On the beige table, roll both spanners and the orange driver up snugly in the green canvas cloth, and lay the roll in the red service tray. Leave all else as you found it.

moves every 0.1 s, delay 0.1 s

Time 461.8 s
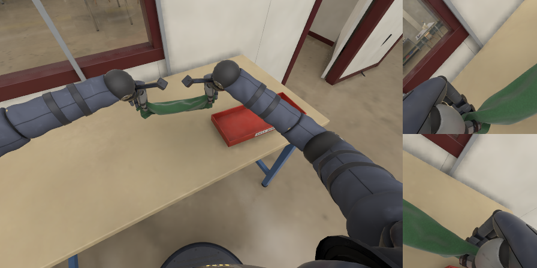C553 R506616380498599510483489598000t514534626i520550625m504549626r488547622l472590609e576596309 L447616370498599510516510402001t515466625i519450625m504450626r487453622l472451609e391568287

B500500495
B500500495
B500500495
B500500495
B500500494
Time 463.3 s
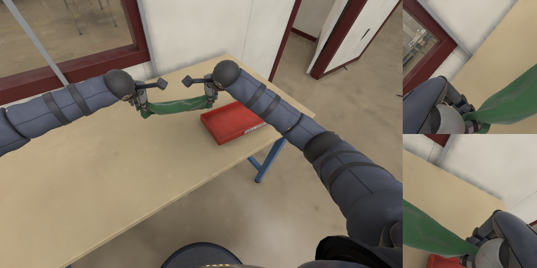C553 R506616380498599510483489598000t514535626i520550625m504549626r488547622l472590609e576596309 L447616370498599510516510402001t515466625i519450625m504450626r487453622l472451609e391568287

B500500491
B500500491
B500500491
B500500491
B500500491
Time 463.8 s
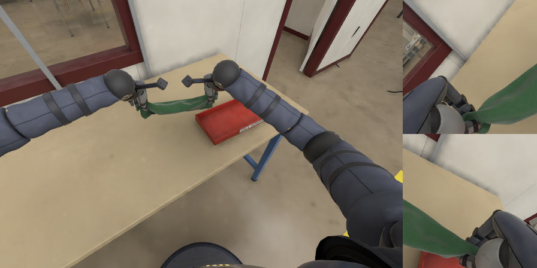C553 R506616380498599510483489598000t514535626i520550625m504549626r488547622l472590609e576596309 L447616370498599510516510402001t515466625i519450625m504450626r487453622l472451609e391568287

B500500491
B500500491
B500500492
B500500492
B500500492
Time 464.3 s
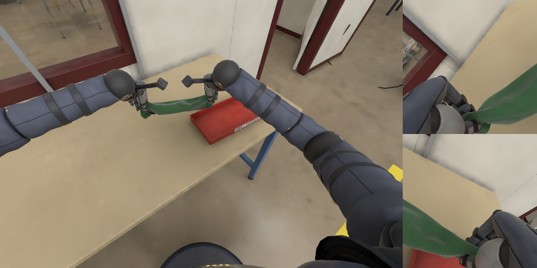C553 R506616380498599510483489598000t514535626i520550625m504549626r488547622l472590609e576596309 L447616370498599510516510402001t515466625i519450625m504450626r487453622l472451609e391568287

B500500492
B500500493
B500500493
B500500493
B500500494
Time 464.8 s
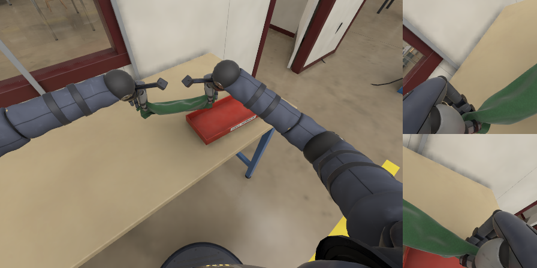C553 R506616380498599510483489598000t514535626i520550625m504549626r488547622l472590609e576596309 L447616370498599510516510402001t515466625i519450625m504450626r487453622l472451609e391568287

B500500495
B500500495
B500500495
B500500496
B500500497
